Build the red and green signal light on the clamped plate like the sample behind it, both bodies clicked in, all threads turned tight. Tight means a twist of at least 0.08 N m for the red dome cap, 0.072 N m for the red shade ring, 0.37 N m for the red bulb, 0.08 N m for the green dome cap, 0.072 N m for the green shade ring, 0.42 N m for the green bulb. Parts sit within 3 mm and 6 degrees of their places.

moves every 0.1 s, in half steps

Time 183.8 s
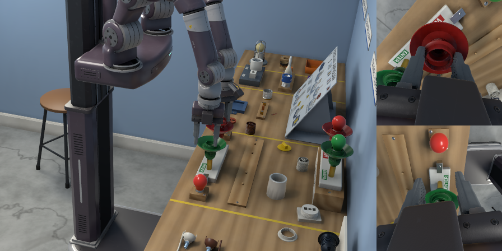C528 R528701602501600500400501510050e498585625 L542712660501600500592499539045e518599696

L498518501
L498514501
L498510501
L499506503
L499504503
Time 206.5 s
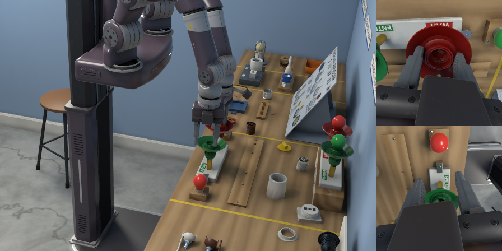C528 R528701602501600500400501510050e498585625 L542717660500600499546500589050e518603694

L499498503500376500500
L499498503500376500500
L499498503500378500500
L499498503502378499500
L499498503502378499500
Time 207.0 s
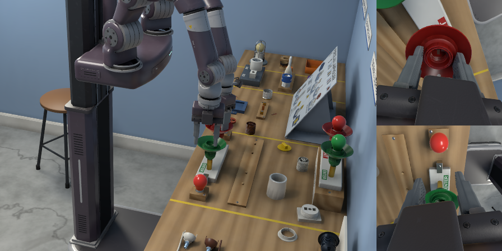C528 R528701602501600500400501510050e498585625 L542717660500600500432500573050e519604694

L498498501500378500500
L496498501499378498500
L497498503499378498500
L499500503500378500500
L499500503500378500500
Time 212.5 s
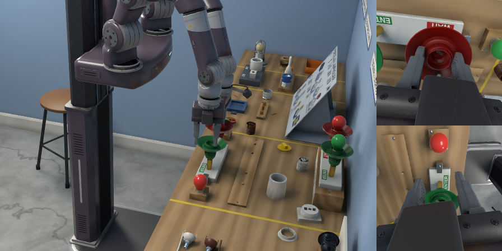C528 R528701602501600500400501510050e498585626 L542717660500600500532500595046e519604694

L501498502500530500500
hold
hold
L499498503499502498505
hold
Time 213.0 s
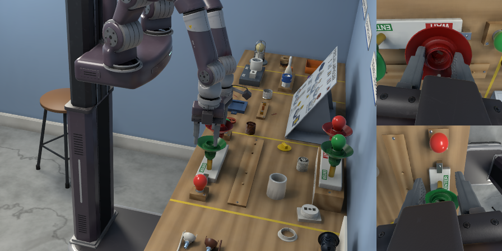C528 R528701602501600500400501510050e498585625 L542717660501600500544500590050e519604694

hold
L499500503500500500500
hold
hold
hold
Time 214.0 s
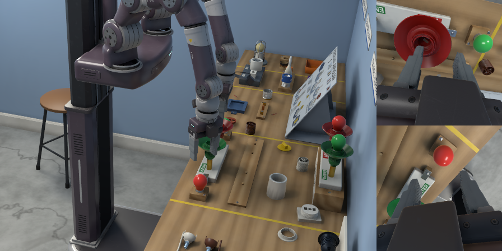C528 R527710598501600500414501449064e501592620 L544709667501600499525500597050e518595700

R492544486500400500500 L527470610500418500500
R492544484500400500500 L529480613502414499500
R492542484499408498500 L529486613503412501500
R492526490497440499500 L529490613503410501500
L527492614502410499500
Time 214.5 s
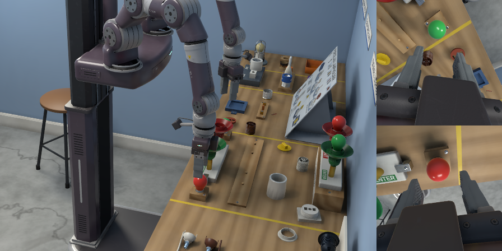C528 R525722594500600500479500402064e503601614 L552703698500600499443501582050e523586717

L527494616502408499500
L530494617502406499500
R501498502500500500500 L529494615503404501500
L529494613503402501500
L529496613502402499500
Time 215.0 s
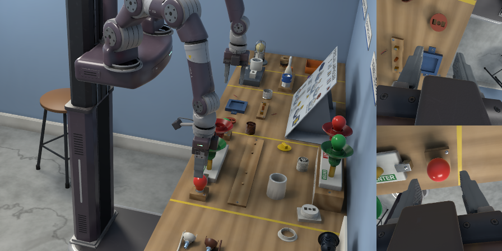C528 R525721594500600500479500402064e503601614 L560702728500600499401500510050e528583735

L531496614502404499500
L531494614502404499500
L528494607502410499500
L516498569502442499500
L504500528
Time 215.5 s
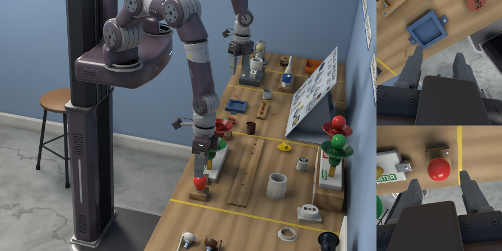C528 R525721594500600500479500402064e503601614 L566701751500600499416499446050e531583751

hold
R497498499
L498498501502500499500
hold
R497498503
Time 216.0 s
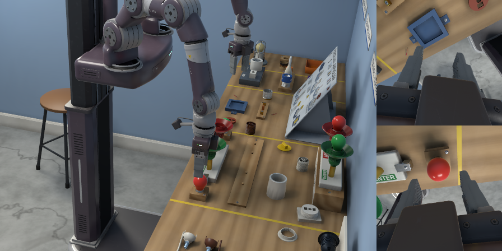C528 R525721594500600500479500402064e503601614 L566701751501600500417500445050e531583751

R497496503
hold
hold
hold
R501512504
R504526505500498500500
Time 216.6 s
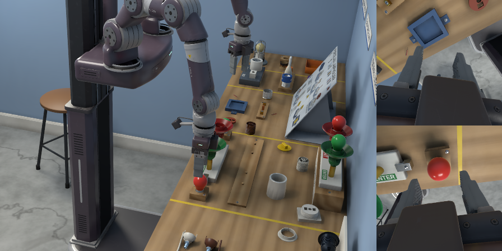C528 R525722595500600500479500402064e503602614 L566701751501600500417500445050e531583751

R503552503
R501568502
R496554501
R496524501
hold
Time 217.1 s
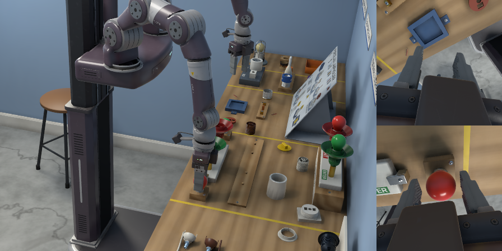C528 R526734595500600500479500402064e506612612 L566701751500600500417500445050e531583751

R499498503
hold
hold
hold
hold
R498498501500500500477
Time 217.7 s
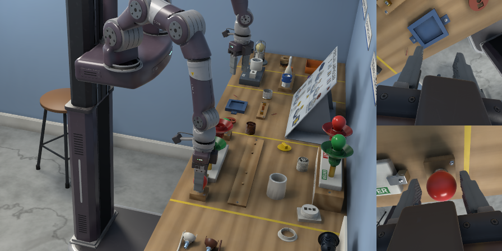C528 R526734595500600500479500402064e506612612 L566701751500600500417500445050e531583751

hold
hold
hold
R498484501
R498456501500500500496
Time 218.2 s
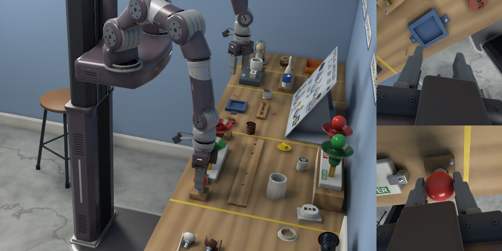C528 R526733595500600500479500402044e506611612 L566701751500600500417500445050e531583751

R499426503500482500500
R500406506500448500500
R503398518500422500500
R507398529500410500500
R512408547501404502500
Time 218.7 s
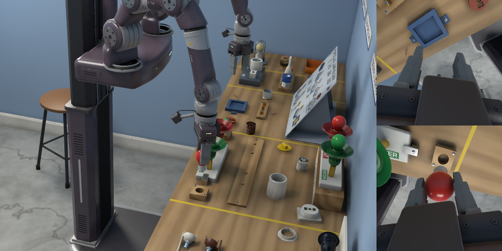C528 R526710598501600499528499404044e500592620 L566701751500600500417500445050e531583751

R516422564503398501500
R520440580503392501500
R523458592503388501500
R525476599501384502500
R526492601502382499500
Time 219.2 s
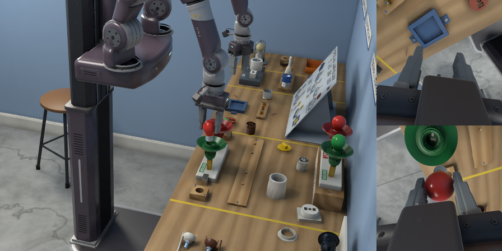C528 R531697617500600499591500459044e499580636 L566701751500600500417500445050e531583751

R527502603502380499500
R525506604502380499500
R524510602503380501500
R524512602503380501500
R527514603504380499500
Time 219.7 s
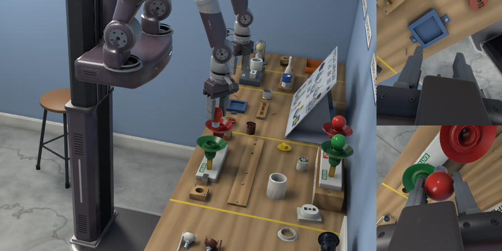C528 R538699646499600499572501569044e504581651 L566701751501600500417500445050e531583751

R526516601504382499500
R519514578502408499500
R510506541502452499500
hold
hold
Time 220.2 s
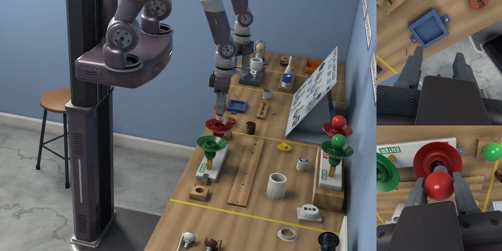C528 R542701662500600500516500599044e508583660 L566701752500600500417500445050e531583751

hold
hold
hold
hold
hold
R497500499
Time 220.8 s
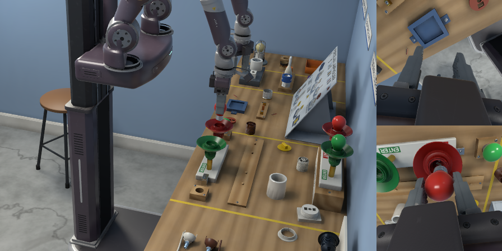C528 R542701662500600500517500599044e508584660 L566701751500600500417500445050e531583751

hold
hold
R499498498
hold
R497500499
R499508498
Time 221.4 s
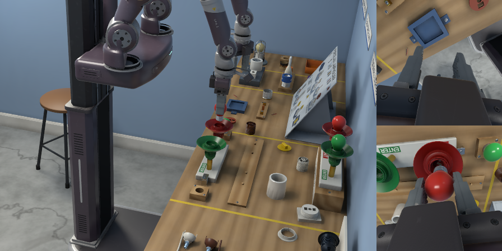C528 R542702662500600500517500599044e508584660 L566701751500600500417500445050e531583751

R500518496500502500500
R500530496
R497538499
R496528500
R497512499
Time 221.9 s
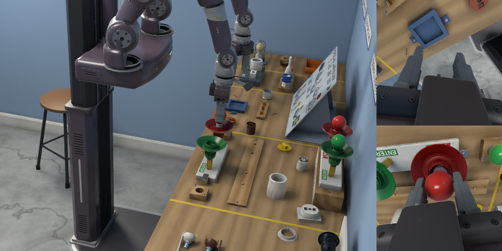C528 R543709661500600500518500598044e512589660 L566701751500600500417500445050e531583751

R497504499
R498504501
hold
hold
R498504501502546499500
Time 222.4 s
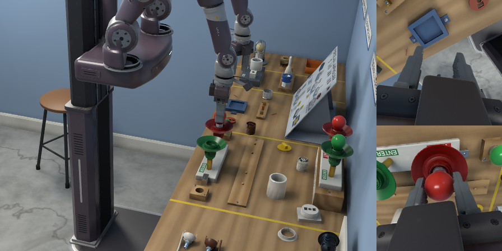C528 R543709661500600499520501598044e512589660 L566701751501600500417500445050e532584751

R498504501502592499500
R498504501501614497500
R498504501501616497500
R499504503501616497500
R499504503500616500500
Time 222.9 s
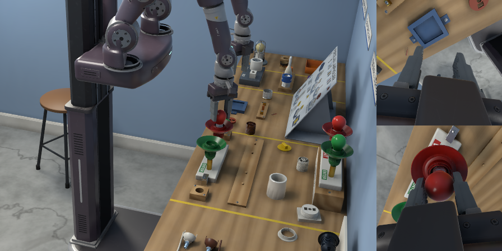C528 R543709661500600500590500544044e512589660 L566701751501600500417500445050e532584751

R499504503500616500500
R498504501501616497500
R498504501501616497500
R498504501499616498500
R498502501500616500500
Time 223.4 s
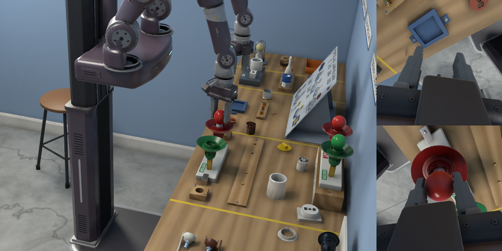C528 R543709661501600500577500436044e512589660 L566701751501600500417500445050e531584751

R498502501500616500500
R498502501500616500500
R498502501500616500500
R498502501500616500500
R498502501500616500500
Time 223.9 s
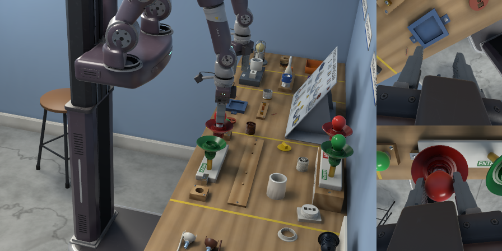C528 R543709661500600500483500401044e513590660 L566701751501600500417500445050e531583751

R498502501500616500500
R499502498499616498500
R499502498499616498500
R497502499500616500500
R497502499500616500500
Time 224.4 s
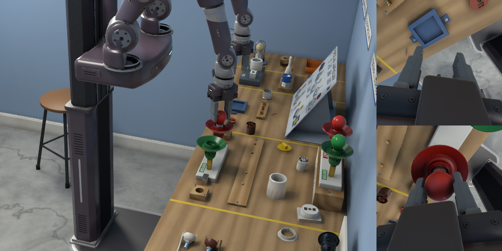C528 R543710661500600500410500456044e513590660 L566701752501600500417500445050e531584751

R497502499500616500500
R497502499500616500500
R497502499500616500500
R497500499500616500500
R497498499500616500500
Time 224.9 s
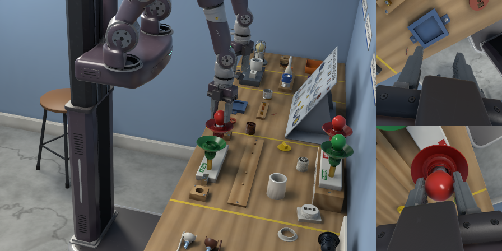C528 R543710661501600500423501564044e512590660 L566701751500600500417500445050e531584751

R496498500500616500500
R496498500502608499500
R496498500503568501500
R496498500501526502500
R498498501
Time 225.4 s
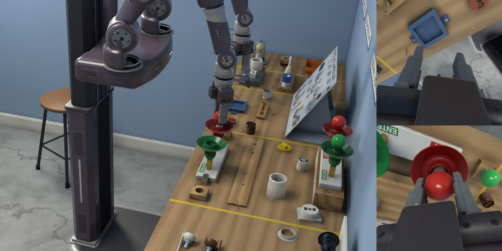C528 R543710661500600500475500597044e512590660 L566701751500600500417500445050e531583751

hold
R498498501502500499512
hold
hold
hold
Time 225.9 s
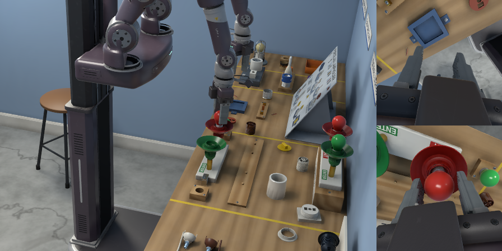C528 R543710661500600500475500597056e512590660 L566701751501600500417500445050e531583751

R498498501500492500500
R497498499500450500500
R497498499500404500500
R497500499500382500500
R500500500500378500500
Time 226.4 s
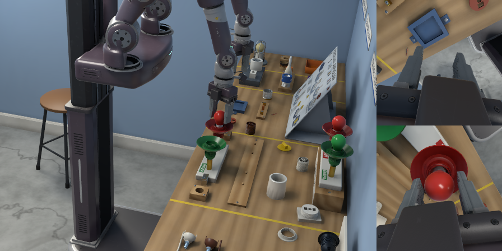C528 R543710661500600500419500559056e512590660 L566701751500600500417500445050e531583751

R500498500500378500500
R497498499500376500500
R497498499500376500500
R497498499501378502500
R497500499501378502500
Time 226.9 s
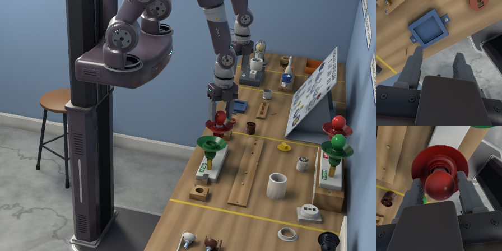C528 R543710661500600500407500463056e513590660 L566701751500600500417500445050e531583751

R498500501500376500500
R498498501502376499500
R497498499500376500500
R497498499500378500500
R498498501500378500500
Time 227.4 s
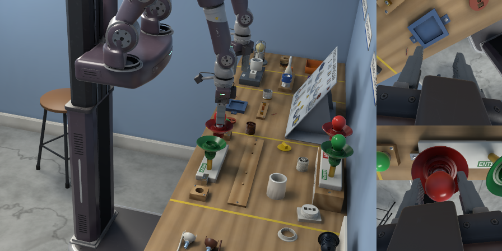C528 R543710661501600500493500400056e513590660 L566701751500600500417500445050e531583751

R497498499500378500500
R497500499500376500500
R499498498500376500500
R500498500500378500500
R498498501500378500500
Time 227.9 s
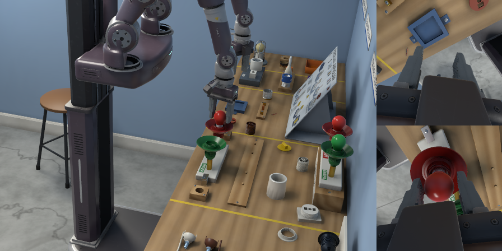C528 R543710661501600501592500460056e513590660 L566701751500600500417500445050e531583751

R497498499500376500500
R497498499500376500500
R499498498500378500500
R498500501500378500500
R498500501500378500500
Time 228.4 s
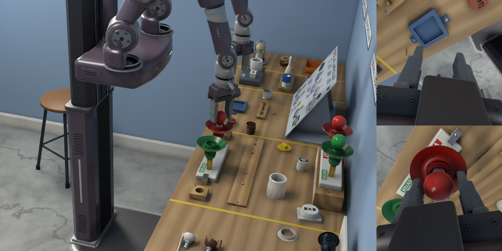C528 R543710661500600500576500565056e513590660 L566701751500600500417500445050e531583751

R497498499500376500500
R497498499500384500500
R497498499502426499500
hold
hold
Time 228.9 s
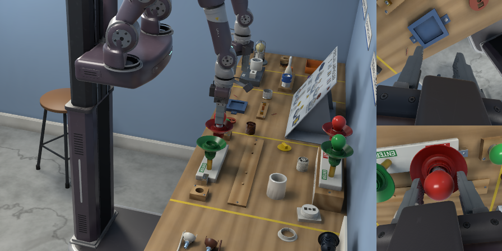C528 R543710661500600500519500598056e513590660 L566701751500600500417500445050e531583751

hold
R498498501500500500486
hold
hold
R497500499499500498497
hold
